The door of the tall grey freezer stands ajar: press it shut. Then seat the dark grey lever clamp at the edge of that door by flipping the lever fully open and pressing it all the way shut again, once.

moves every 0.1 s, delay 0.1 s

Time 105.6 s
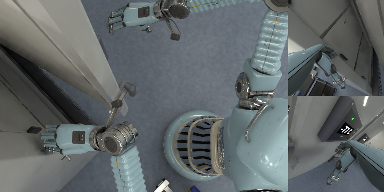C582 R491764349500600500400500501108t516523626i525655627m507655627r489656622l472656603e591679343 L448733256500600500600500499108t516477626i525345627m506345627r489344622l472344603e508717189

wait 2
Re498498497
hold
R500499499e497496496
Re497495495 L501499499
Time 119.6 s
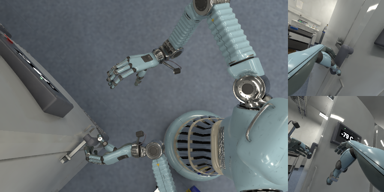C582 R484804308452565441429432484108t516523626i525655627m507655627r489656622l472656603e558738364 L454806250440542568577508563036t514439628i524386627m506387627r489388623l472389606e538796175

hold
R499500500 L495502494
L495503494t499490499i500509499m500503500r500501500
L496503495500500499500t500497500i500503500m500501500
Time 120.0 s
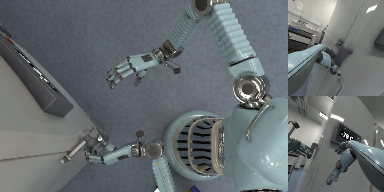C582 R484804308452565441429432483108t516523626i525655627m507655627r489656622l472656603e558738364 L454806250439542567577509564036t514439628i524386627m507387627r489388623l472389606e538796175

L497503496502500497500t500501500i500499500m500499500r500499500l500499500
L498504497502500496500t500503500i500496500m500497500r500496500l500496500
L500504497502500496500t501504500i500494500m500495500r500494500l500494500
R500500500 L503502493501500497500t502516500i500481500m500482500r500482501l500478500
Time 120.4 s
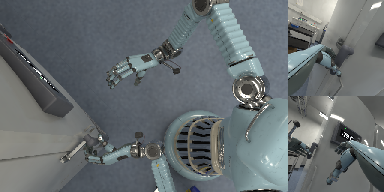C582 R483804307452565441429432483108t516523626i525655627m507655627r489656622l472656603e557738364 L453806250441542569577504564042t514443628i524383628m507385627r489386623l472386606e538796175

R500500499 L507500488t503524499i500476500m500477501r500477502l500469500
L513495484t502522498m500478499r500479500
L519490480t501509499i501491499m500488499r500486498e509497478
L526486477500500500500e512496474
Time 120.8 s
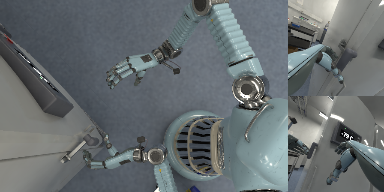C582 R483804307452565441429432483108t516523626i525655627m507655627r489656622l472656603e557738364 L458804245442542569577502564089t516466627i524359628m507360628r489361624l472355606e540796171

L531484475t500498500r500497499e515497473
L532483477e516498476
L531485481e515498480
L526488486e512498485
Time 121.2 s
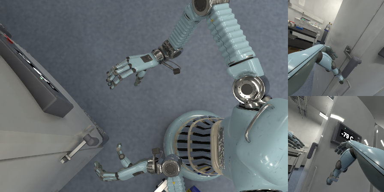C582 R483804307452565441429432483108t516523626i525655627m507655627r489656622l472656603e557738364 L471796235442542570577502564090t517465627i525358627m507358627r489357622l472354606e546794160

L520492490e509499490
L511496495
hold
hold
